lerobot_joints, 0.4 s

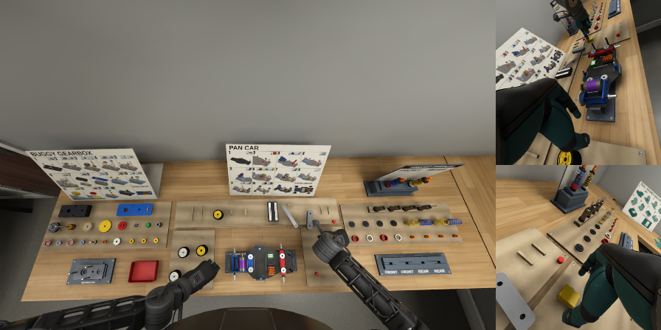R joints -35 40 -23 117 -16 -86 124, 210 -357 43, 1 3 -100, 19 -98 -2, 44, tips 15 7 124, 15 88 125, 6 43 74, -10 40 66. L joints -18 69 -73 135 -33 -36 51, 81 145 111, 0 1 -100, -58 82 1, 17, tips 15 -24 124, 15 -70 125, 6 -43 74, -10 -40 66. Torso joints 656. Base. Head 0 69. Camera 216 0 886, 36 0 -93, 0 -100 0
{"right_j1.pos": -35.2, "right_j2.pos": 40.0, "right_j3.pos": -23.1, "right_j4.pos": 117.5, "right_j5.pos": -16.0, "right_j6.pos": -86.2, "right_j7.pos": 123.9, "right_grip.pos": 46, "right_thumb_x.pos": 14.8, "right_thumb_y.pos": 6.5, "right_thumb_z.pos": 124.2, "right_index_x.pos": 15.1, "right_index_y.pos": 87.6, "right_index_z.pos": 125.2, "right_middle_x.pos": 5.8, "right_middle_y.pos": 43.1, "right_middle_z.pos": 73.9, "right_ring_x.pos": -9.7, "right_ring_y.pos": 40.4, "right_ring_z.pos": 65.8, "left_j1.pos": -17.8, "left_j2.pos": 69.3, "left_j3.pos": -72.7, "left_j4.pos": 135.2, "left_j5.pos": -32.5, "left_j6.pos": -36.1, "left_j7.pos": 50.6, "left_grip.pos": 18, "left_thumb_x.pos": 14.9, "left_thumb_y.pos": -24.0, "left_thumb_z.pos": 124.2, "left_index_x.pos": 15.2, "left_index_y.pos": -69.7, "left_index_z.pos": 125.4, "left_middle_x.pos": 6.2, "left_middle_y.pos": -43.3, "left_middle_z.pos": 73.9, "left_ring_x.pos": -9.8, "left_ring_y.pos": -40.3, "left_ring_z.pos": 65.8, "t1.pos": 656.3, "forward.pos": 0.0, "left.pos": 0.0, "turn_left.pos": 0.0, "pan.pos": -0.1, "tilt.pos": 68.8}

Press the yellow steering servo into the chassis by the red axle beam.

{"right_j1.pos": -42.6, "right_j2.pos": 55.7, "right_j3.pos": -25.0, "right_j4.pos": 119.3, "right_j5.pos": -20.9, "right_j6.pos": -62.0, "right_j7.pos": 120.6, "right_grip.pos": 46, "right_thumb_x.pos": 14.6, "right_thumb_y.pos": 6.1, "right_thumb_z.pos": 124.4, "right_index_x.pos": 15.0, "right_index_y.pos": 87.4, "right_index_z.pos": 125.2, "right_middle_x.pos": 5.7, "right_middle_y.pos": 43.1, "right_middle_z.pos": 74.0, "right_ring_x.pos": -9.7, "right_ring_y.pos": 40.4, "right_ring_z.pos": 65.9, "left_j1.pos": -17.8, "left_j2.pos": 69.2, "left_j3.pos": -72.7, "left_j4.pos": 135.2, "left_j5.pos": -32.5, "left_j6.pos": -36.2, "left_j7.pos": 50.5, "left_grip.pos": 18, "left_thumb_x.pos": 15.2, "left_thumb_y.pos": -24.2, "left_thumb_z.pos": 124.4, "left_index_x.pos": 15.1, "left_index_y.pos": -69.1, "left_index_z.pos": 125.3, "left_middle_x.pos": 6.1, "left_middle_y.pos": -43.5, "left_middle_z.pos": 74.1, "left_ring_x.pos": -9.9, "left_ring_y.pos": -41.0, "left_ring_z.pos": 65.0, "t1.pos": 656.3, "forward.pos": 0.0, "left.pos": 0.0, "turn_left.pos": 0.0, "pan.pos": -0.3, "tilt.pos": 68.8}
